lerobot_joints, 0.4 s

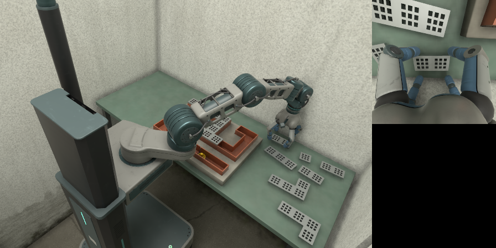R joints 58 -31 62 48 0 70 -73, 617 -387 40, 0 0 -100, 70 71 0, 92, tips 0 -56 157, 55 0 158, 0 55 158, -55 0 157. Torso joints 565. Base. Camera -384 -527 857, 61 43 -66, 62 -78 6
{"j1.pos": 58.2, "j2.pos": -30.6, "j3.pos": 62.4, "j4.pos": 47.6, "j5.pos": -0.1, "j6.pos": 70.0, "j7.pos": -72.8, "grip.pos": 57, "thumb_x.pos": 0.0, "thumb_y.pos": -55.5, "thumb_z.pos": 157.1, "index_x.pos": 55.3, "index_y.pos": 0.0, "index_z.pos": 157.8, "middle_x.pos": 0.0, "middle_y.pos": 55.3, "middle_z.pos": 157.6, "ring_x.pos": -55.3, "ring_y.pos": 0.0, "ring_z.pos": 157.5, "t1.pos": 564.6, "forward.pos": 0.0, "left.pos": 0.0, "turn_left.pos": 0.0}

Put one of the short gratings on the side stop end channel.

{"j1.pos": 58.2, "j2.pos": -30.7, "j3.pos": 64.2, "j4.pos": 48.2, "j5.pos": 0.4, "j6.pos": 67.5, "j7.pos": -73.1, "grip.pos": 58, "thumb_x.pos": 0.0, "thumb_y.pos": -55.8, "thumb_z.pos": 157.2, "index_x.pos": 55.7, "index_y.pos": 0.0, "index_z.pos": 157.8, "middle_x.pos": 0.0, "middle_y.pos": 55.3, "middle_z.pos": 157.6, "ring_x.pos": -55.7, "ring_y.pos": 0.0, "ring_z.pos": 157.5, "t1.pos": 564.6, "forward.pos": 0.2, "left.pos": 0.0, "turn_left.pos": 0.0}
